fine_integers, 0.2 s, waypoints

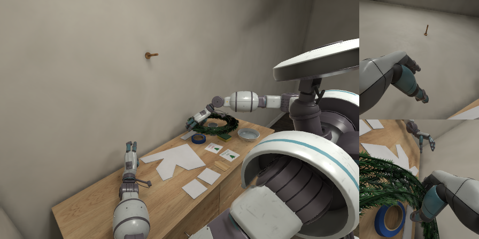R 808 -298 134, 48 1 -88, 21 97 13, 81, tips 23 10 153, 30 111 155, 5 111 154. L 849 187 160, 75 -60 -27, -26 10 -96, 85, tips 21 -6 156, 31 -111 158, 5 -112 158. Camera -5 591 805, 66 -60 -44, -70 -71 -7
80756,-29808,13369,3264,26234,965,8122,2266,960,15316,2958,11136,15457,525,11107,15410,84882,18652,15956,-10271,19262,-15166,8521,2092,-597,15641,3110,-11106,15835,510,-11209,15831

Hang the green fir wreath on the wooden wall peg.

80747,-29832,16369,3262,26241,925,6664,1970,4261,14915,2895,9012,15450,723,10007,15409,82740,20723,18956,-9996,19060,-16800,11659,2140,1226,15227,2956,-12807,15438,584,-12540,15529
